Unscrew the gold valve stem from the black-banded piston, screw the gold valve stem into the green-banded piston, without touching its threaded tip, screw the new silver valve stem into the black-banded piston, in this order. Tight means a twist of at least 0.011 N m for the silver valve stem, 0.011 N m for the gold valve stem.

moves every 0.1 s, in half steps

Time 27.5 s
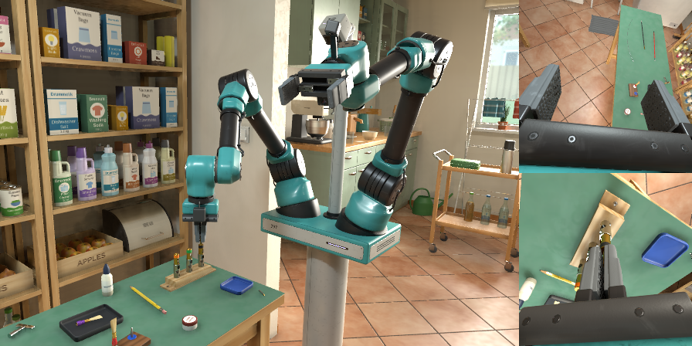C512 R461604514500600500599500511003 L521502438445539427420499560094

R500500502500398500500
R500500502500396500500
R500500502502400500500
R500500502502398500500
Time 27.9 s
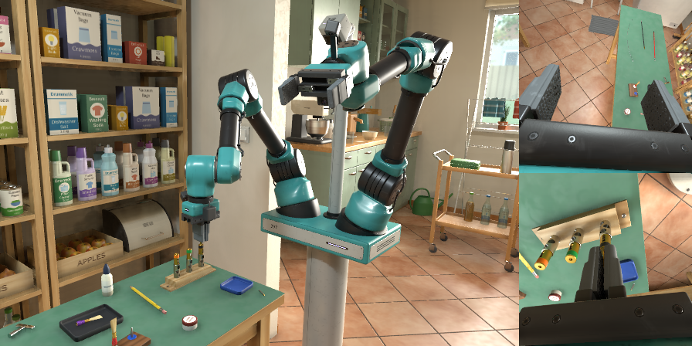C512 R462604514500600500563500578003 L521502438445539427420499560094

R500500502502398500500
R500500502500398500500
R498500500500400500500
R498500500500400502500
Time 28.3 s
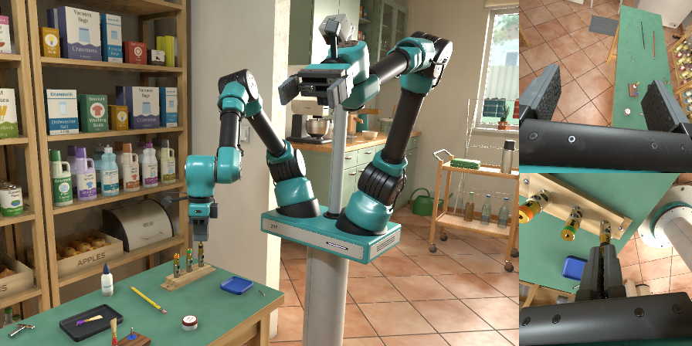C512 R462604515501600500491500600003 L521502438445539427420499560094

R498500500500396502500
R498500500500398500500
R498500500500396500500
R498500500500398500500
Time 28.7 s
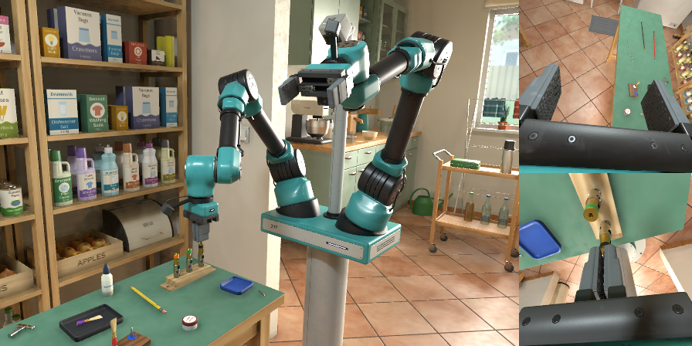C512 R462604515500600500430500571003 L521502438445539427420499560094

R500500500500412500511
R500500500500450502500
hold
R500500500500498500500
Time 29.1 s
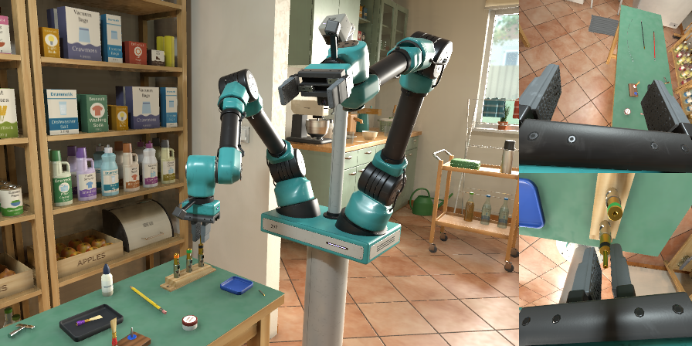C512 R462604515499600500404499528014 L521502438445539427420499560094

hold
hold
R500500500498544500500
R500500500498586500500
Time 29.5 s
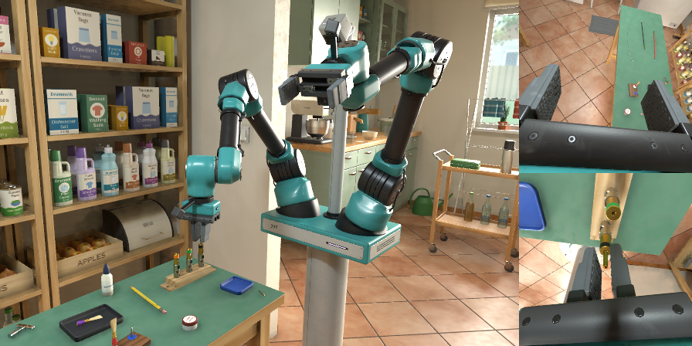C512 R462604515500600500408500540014 L521502438445539427420499560094

R500500500500600500500
R500500500500602500500
R500500500500602500500
R500500500500600500500
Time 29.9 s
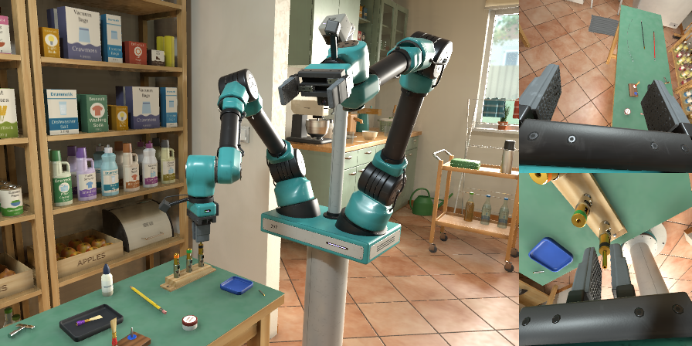C512 R462604515500600500461500592014 L521502438445539427420499560094

R500500498500604500500
R500500500500604500500
R500500500500602500500
R500500500500602500500
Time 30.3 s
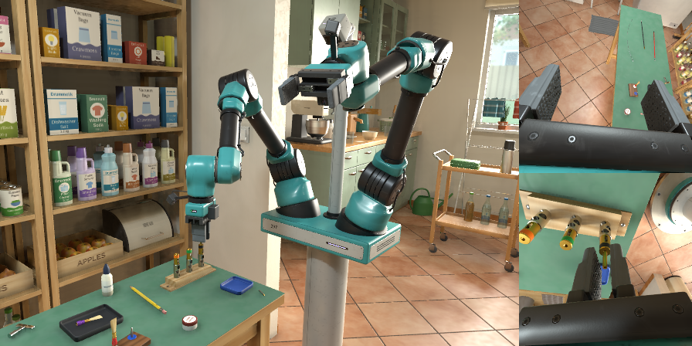C512 R462604515500600500538500593014 L521502438445539427420499560094

R500500500500602500500
R500500500500602500500
R500500500500602500500
R500500500500600500500
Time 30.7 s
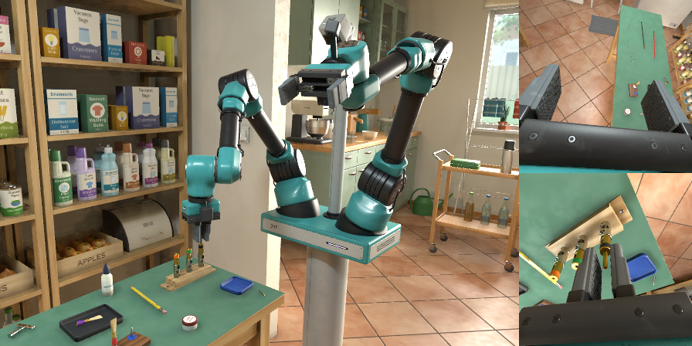C512 R462604515500600500592500540014 L521502438445539427420499560094

R500500500500602500500
R500500500500600500500
R500500500500602500500
R500500500500602500500
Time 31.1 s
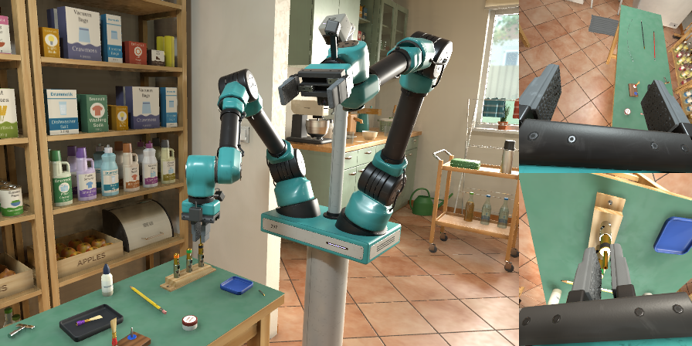C512 R462604515500600500593500465014 L521502438445539427420499560094

R500500500500602500500
R500500500500602500500
R500500500500602500500
R500500500500602500500
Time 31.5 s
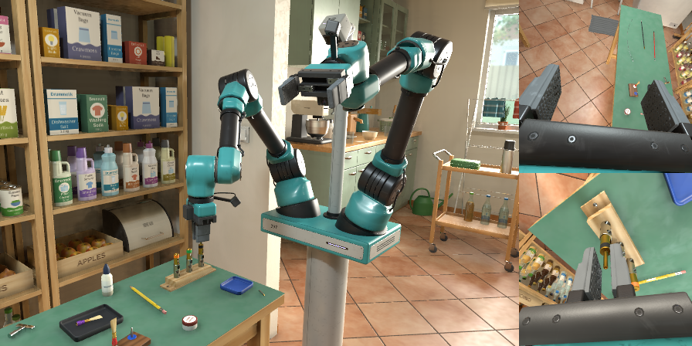C512 R462604515500600500542500409014 L521502438445539427420499560094

R500500500500602500500
R500500500500602500500
R500500500500600500500
R500500500500604500500
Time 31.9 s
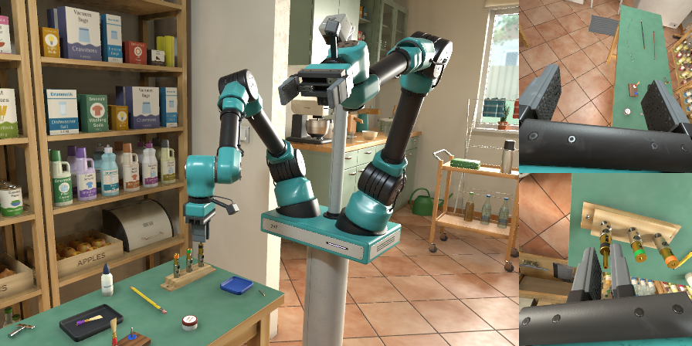C512 R462604515500600500466500406014 L521502438445539427420499560094

R500500500500602500500
R500500500500600502500
R500500500500600502500
R500500500500574500500
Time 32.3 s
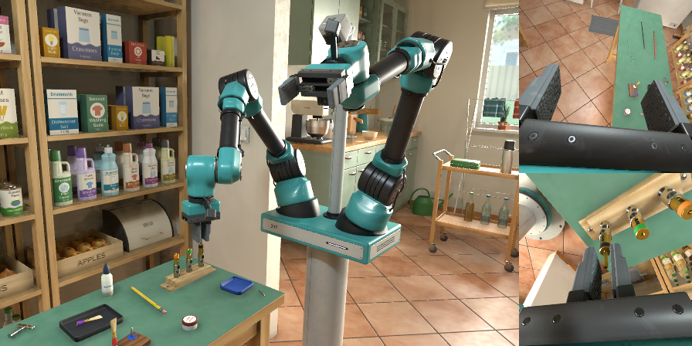C512 R462604515500600500410500456014 L521502438445539427420499560094

R500500500500534500500
hold
R500500500500500500486
hold
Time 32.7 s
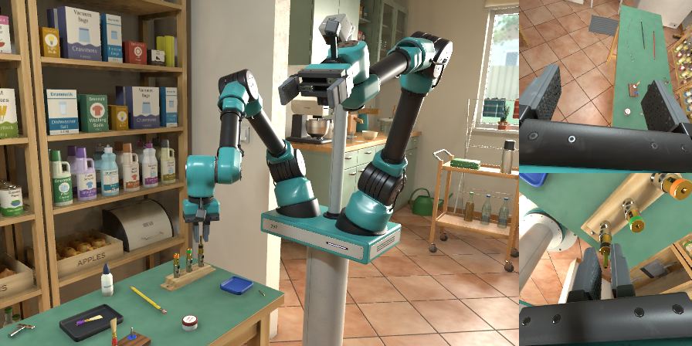C512 R462604515500600500405500470014 L521502438445539427420499560094

hold
hold
hold
R500500500500472500500
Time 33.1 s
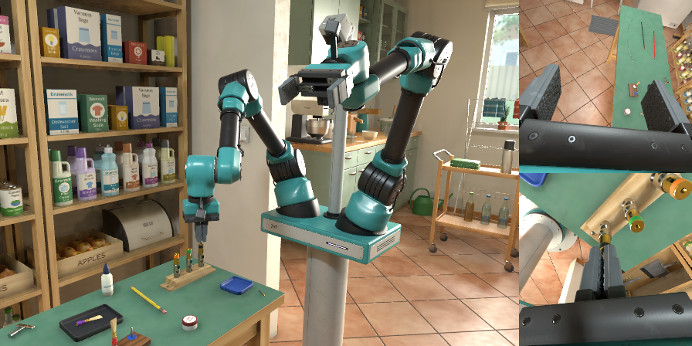C512 R461604515500600500405500470003 L521502438445539427420499560094

R500500500500432500500
R500500500500406500500
R500500500500400500500
R500500500500400498500
